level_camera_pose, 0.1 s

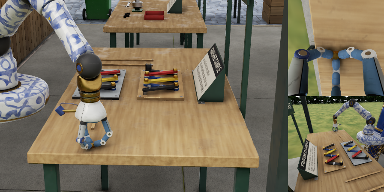R -158 628 1314, 0 100 0, 48 1 88, 13, tips 0 -16 132, 13 7 133, -11 7 133. Base. Camera 1491, 0 34 94, 100 0 0
R461657579500600500548501588013t500500500i500500500m500500500 B500500500

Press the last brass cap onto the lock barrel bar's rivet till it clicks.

R461657579500600500548501588000t500505496i492496494m506497494
